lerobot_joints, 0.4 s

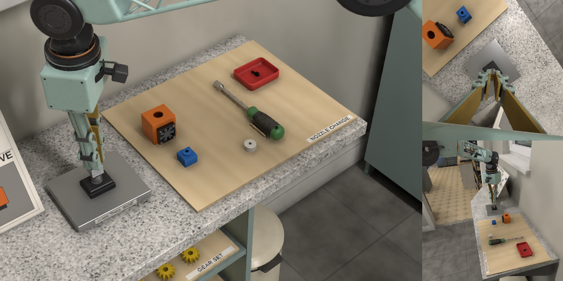R joints 49 63 47 0 70 -1, 725 -792 106, -1 1 -100, 75 67 0, 9. Torso joints 146. Base. Camera 1123 78 1053, -44 -56 -70, -78 62 -1
{"j1.pos": 48.7, "j2.pos": 63.4, "j3.pos": 47.0, "j4.pos": 0.0, "j5.pos": 70.1, "j6.pos": -0.5, "grip.pos": 5, "t1.pos": 146.1, "forward.pos": 0.0, "left.pos": 0.0, "turn_left.pos": 0.0}

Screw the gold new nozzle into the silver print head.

{"j1.pos": 48.8, "j2.pos": 63.3, "j3.pos": 46.9, "j4.pos": 0.1, "j5.pos": 70.0, "j6.pos": 34.7, "grip.pos": 0, "t1.pos": 146.0, "forward.pos": 0.1, "left.pos": -0.2, "turn_left.pos": 0.0}
